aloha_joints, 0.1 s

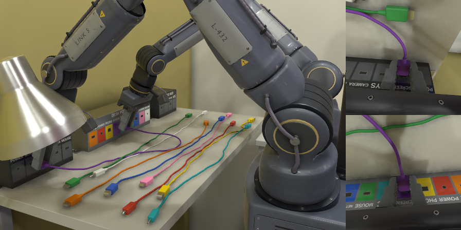R joints -10 49 19 89 -66 45 66, 586 -34 51, 42 0 -91, 0 100 0, 20. L joints 4 35 -6 92 -24 29 6, 586 296 51, 39 0 -92, 0 100 0, 20. Torso joints 537. Base. Camera -4 818 345, 43 -87 -25, -89 -45 0
[0.075, 0.604, -0.107, 1.604, -0.414, 0.513, 0.099, 0.18, -0.167, 0.863, 0.339, 1.551, -1.152, 0.790, 1.148, 0.18, 0.537, 0.000, 0.000, 0.000]

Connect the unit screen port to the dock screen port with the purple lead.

[0.073, 0.626, -0.106, 1.570, -0.413, 0.520, 0.098, 0.00, -0.163, 0.882, 0.340, 1.513, -1.141, 0.800, 1.123, 0.00, 0.537, 0.000, 0.000, 0.000]
